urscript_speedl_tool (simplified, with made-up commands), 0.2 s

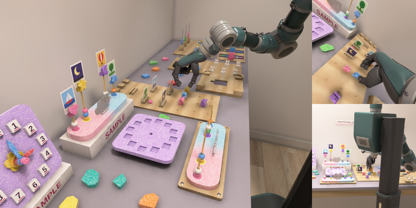R 116 357 747, -4 100 0, -96 -4 29, 28, tips 15 26 124, 24 69 126, 7 68 125, -10 40 66, -21 39 59. Base. Camera 1255, 0 52 86, 100 -1 0

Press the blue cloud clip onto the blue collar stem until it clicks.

speedl(in_tool([-0.014, -0.003, 0.030, -0.01, 0.01, 0.10]), a=5)
rq_move(180)
set_thumb([0.000, 0.000, 0.000])
set_index([0.000, 0.000, 0.000])
set_middle([0.000, 0.000, 0.000])
set_ring([0.000, 0.000, 0.000])
set_little([0.000, 0.000, 0.000])
set_base([0.000, 0.000, 0.00])
